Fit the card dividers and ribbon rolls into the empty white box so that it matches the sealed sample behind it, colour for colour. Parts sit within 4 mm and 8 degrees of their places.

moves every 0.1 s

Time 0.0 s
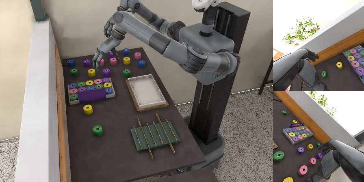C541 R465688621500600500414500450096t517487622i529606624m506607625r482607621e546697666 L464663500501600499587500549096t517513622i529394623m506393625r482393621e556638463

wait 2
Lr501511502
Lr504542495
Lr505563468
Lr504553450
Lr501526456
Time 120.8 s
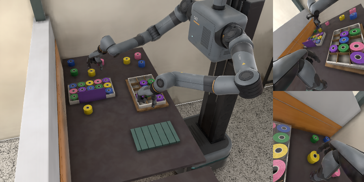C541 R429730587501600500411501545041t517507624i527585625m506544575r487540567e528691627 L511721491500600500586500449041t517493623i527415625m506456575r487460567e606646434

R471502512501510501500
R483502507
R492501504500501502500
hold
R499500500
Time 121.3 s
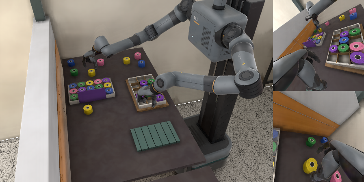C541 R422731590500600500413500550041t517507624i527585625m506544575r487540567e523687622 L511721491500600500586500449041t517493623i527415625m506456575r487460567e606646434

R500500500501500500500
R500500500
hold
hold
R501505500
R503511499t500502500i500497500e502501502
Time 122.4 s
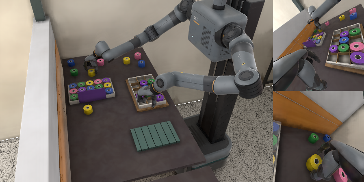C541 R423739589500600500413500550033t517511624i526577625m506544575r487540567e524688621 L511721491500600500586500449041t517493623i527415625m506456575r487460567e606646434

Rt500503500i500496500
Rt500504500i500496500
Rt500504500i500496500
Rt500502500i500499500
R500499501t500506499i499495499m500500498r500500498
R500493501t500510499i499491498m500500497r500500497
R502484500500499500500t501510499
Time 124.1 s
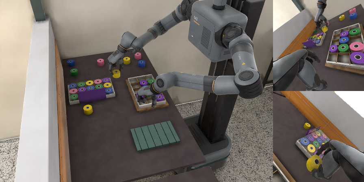C541 R466725565499600501412499453027t516515623i526573625m506544565r487541558e542691649 L511721491500600500586500449041t517493623i527415625m506456575r487460567e606646434

R558500467500463499500t503511499m500501498r500501499
R554500469500466498500
R542502476499478498500
R527503484499490499500
R515504491
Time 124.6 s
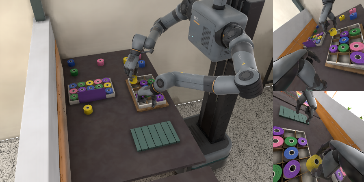C541 R494725549499600500450500414027t517515623i526573625m506545563r487542557e543689652 L511721491500600500586500449041t517493623i527415625m506456575r487460567e606646434

R507502496
R503501498
hold
hold
hold
hold
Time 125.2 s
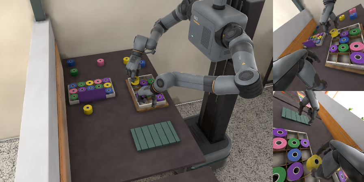C541 R496725548500600500450500413027t517515623i526573625m506545563r487542557e543690651 L511721491500600500586500449041t517493623i527415625m506456575r487460567e606646434

R500505500
R500510501
R501512501
R501512500
R500514500
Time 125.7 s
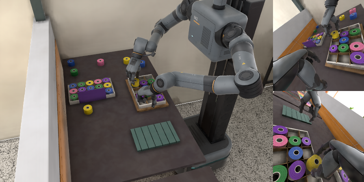C541 R496730548500600500450500413027t517515623i526573625m506545563r487542557e545691651 L511721491500600500586500449041t517493623i527415625m506456575r487460567e606646434

R500514500
R500512500
R500510500
hold
hold
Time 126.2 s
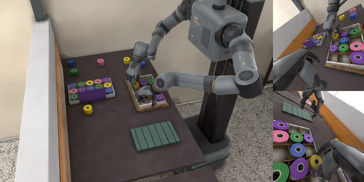C541 R496736548500600500450500413027t517515623i526573625m506545563r487542557e546692650 L511721491500600500586500449041t517493623i527415625m506456575r487460567e606646434

hold
R500501500
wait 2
R500500500t501506499i500495499r500501500
Rt500499500i500499500r500500501
Ri500501500r500499500
R500499500t500499500i500502500r500499500
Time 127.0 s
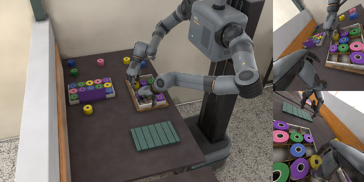C541 R496736548500600500450500413029t517513623i526573625m506545563r487542557e546692650 L511721491500600500586500449041t517493623i527415625m506456575r487460567e606646434

R500496500t500499500i500503500
R500491500t500497500i500503500
R500485500t500496500i500506500m500499504r500500503
R498482502t500499500i500504500m500498507r500499505
R489488513t500496500i501507500m500498508r500499507
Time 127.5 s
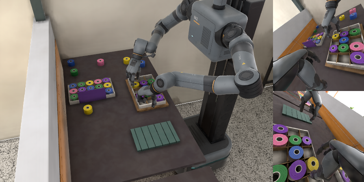C541 R496730548500600500450500413035t517510623i527580625m506544566r487541559e545691651 L511721491500600500586500449041t517493623i527415625m506456575r487460567e606646434

R479495525t500497500m500500506r500499506
R468500536i500504500m500501505r500500505
R461500543i500502500
R458500548
R459500548m500500501
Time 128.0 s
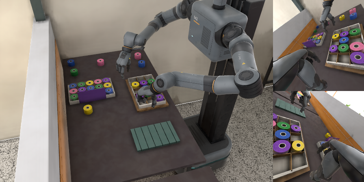C541 R478729568500600500450500413041t517507623i527585625m506544574r487540566e544680661 L511721491500600500586500449041t517493623i527415625m506456575r487460567e606646434

R459500547m500500501
R458499547500499500500
R458500548
R458500547
R459500547
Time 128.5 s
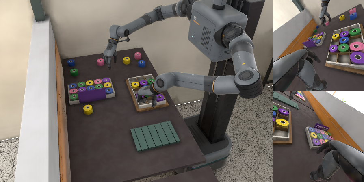C541 R455730594500600500450500413041t517507623i527585625m506544575r487540567e540672664 L511721491500600500586500449041t517493623i527415625m506456575r487460567e606646434

R459500546500500500500
R460501545
R462501543
R473502531
R483503520
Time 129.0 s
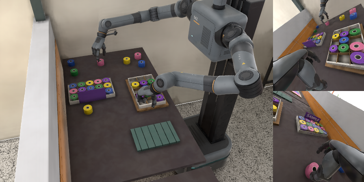C541 R435730617500600499450499413041t517507623i527585625m506544575r487540567e531671656 L511721491500600500586500449041t517493623i527415625m506456575r487460567e606646434

R492503511
R496501506
R498500502500500500500
R499500500
hold
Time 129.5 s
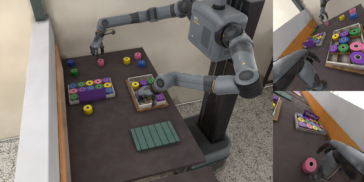C541 R432731620500600500450500413041t517507623i527585625m506544575r487540567e529670654 L511721491500600500586500449041t517493623i527415625m506456575r487460567e606646434

hold
hold
R501507500
R502514500t500502500i499497500
R502518500t500504500i499494500
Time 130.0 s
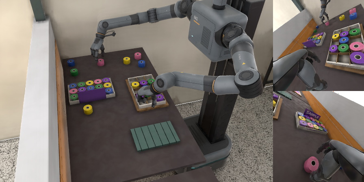C541 R433735620500600500450500413039t517508623i527584625m506544575r487540567e529672653 L511721491500600500586500449041t517493623i527415625m506456575r487460567e606646434

R500517500
R500512500t500503500i499495500
R500506500t500503500i499495500
Rt500503500i499495500
Rt500503500i499495500
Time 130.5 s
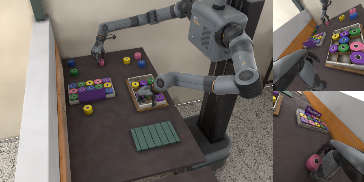C541 R433739620500600500450500413030t517513623i526575625m506544575r487540567e528674651 L511721491500600500586500449041t517493623i527415625m506456575r487460567e606646434

Rt500504500i499495500
Rt500504500i499495500
Rt501503500i500498500
R500499500t501507500i500494499m500500498r500500498
R500492500t501511499i499491498m500500497r500500497
R502484499
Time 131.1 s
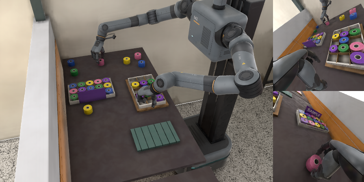C541 R433738620500600500450500413028t517514624i526573625m506544573r487540565e529673652 L511721491500600500586500449041t517493623i527415625m506456575r487460567e606646434

R509475494t501512499i499488498m500500497r500500497
R519471485m500500497r500500497
R536476473501500500500m500500497
R550485462m500500497r500500497
R556492457e528491526
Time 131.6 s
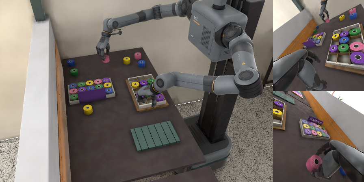C541 R447726609500600501450501413027t516515624i526572625m506544569r487540561e539669664 L511721491500600500586500449041t517493623i527415625m506456575r487460567e605646434

R557496456m500500497r500501497
R557499456
R558499455m500500497r500501498
R558499455
R558498455500500500500
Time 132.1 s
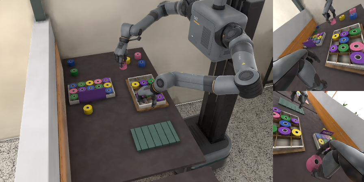C541 R479725585500600500451500413027t516515624i526572625m506544565r487542557e550668672 L511721491500600500586500449041t517493623i527415625m506456575r487460567e606646434

R556499456t503512498m500501498r500501499
R553500459
R541502468
R526503480
R514503489
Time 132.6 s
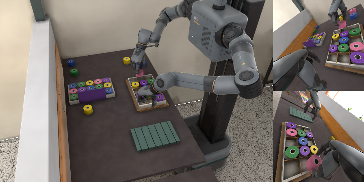C541 R504725566500600501450500413027t516515623i526573625m506545563r486543557e554678668 L511721491500600500586500449041t517493623i527415625m506456575r487460567e606646434

R507502495
R502501498
hold
hold
hold
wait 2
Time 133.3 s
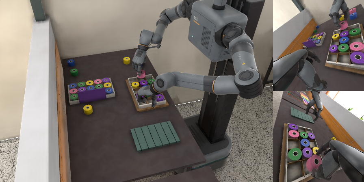C541 R505725565500600500451500413027t516515623i526573625m506545563r486543556e554680667 L511721491500600500586500449041t517493623i527415625m506456575r487460567e606646434

R500505500
R500510499
R501512499
R501513499
R500514500
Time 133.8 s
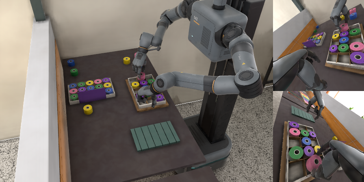C541 R505730564500600500451500413027t516515623i526573625m506545563r486543556e555682666 L511721491500600500586500449041t517493623i527415625m506456575r487460567e606646434

R500514500
R500512500
R500509500
R500505500
hold
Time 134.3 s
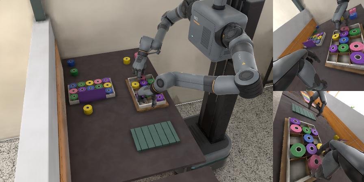C541 R505736564500600500451500413027t516515623i526572625m506545563r486543556e556684666 L511721491500600500586500449041t517493623i527415625m506456575r487460567e606646434

hold
hold
hold
R500501501500501500500t501506500i499494499
R500500501t500501500i500500501
Rt500499500i500501500
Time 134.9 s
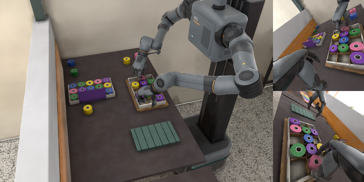C541 R505736564500600499450499413029t516514623i526573625m506545563r486543556e557684666 L511721491500600500586500449041t517493623i527415625m506456575r487460567e606646434

R500499500t500499500i500502500
R500496500t500498500i500502500
R500492500t500497500i500503500
R500485500t501495500i501508500m500499504r500499504
R498482502500501500500t501500500i500503499m500498507r500498506
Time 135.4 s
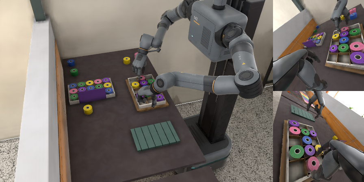C541 R505731564500600500450500413036t517509623i526579626m506544565r487542558e556682666 L511721491500600500586500449041t517493623i527415625m506456575r487460567e606646434

R489488514500508500500t501496500i501506499m500499509r500498508
R478496528500517500500i500505499m500500507
R470500540500530500500t500497500m500501505r500500504
R467501547500541500500i500503500e528515499
R470501549500545500500e528522493
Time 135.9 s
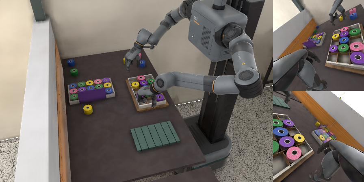C541 R491729583501600499414500449041t517507623i527585625m506544574r487541566e564683669 L511721491500600500586500449041t517493623i527415625m506456575r487460567e606646434

R474501549500546501500m500500501r500500501e523522489
R478502554501546501500t500501500e519518489
R482502561501545500500e518514490
R489502564501545500500e517512491
R496502562501543501500e515511491
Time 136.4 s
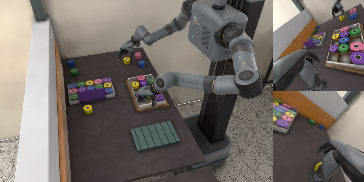C541 R482730614500600499405501530041t517507623i527585625m506544575r487540567e575692664 L511721491500600500586500449041t517493623i527415625m506456575r487460567e606646434

R500503547501529501500
R500504530501514500500
R500503516501506500500
R500502508
hold
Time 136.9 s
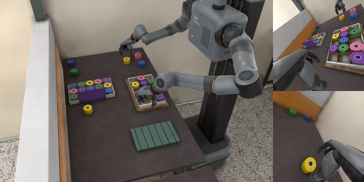C541 R482731627500600499413500550041t517507623i527585625m506544575r487540567e580693663 L511721491500600500586500449041t517493623i527415625m506456575r487460567e606646434

R500500501
hold
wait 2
R500506496
R500512493t500502500i500497500
R500516495t500504500i500494500
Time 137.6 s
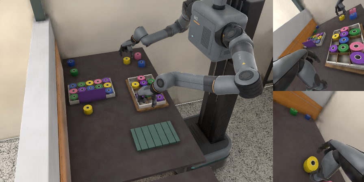C541 R482735625500600500413500549039t517508623i527584625m506544575r487540567e580694662 L511721491500600500586500449041t517493623i527415625m506456575r487460567e606646434

R500517498500500499500
R500512500t500503500i500495500
R500507500t500503500i500495500
Ri500495500
Rt500503500i500495500
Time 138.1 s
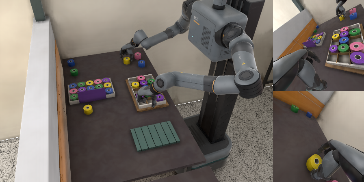C541 R482739625500600500413500550031t517513623i526576625m506544575r487540567e580695661 L511721491500600500586500449041t517493623i527415625m506456575r487460567e606646434

Rt500504500i500495500
Ri500501500
Ri500497500
R500498500t500507500i499493499m500500498r500500498
R500492500t500509499i499488498m500500497r500500497
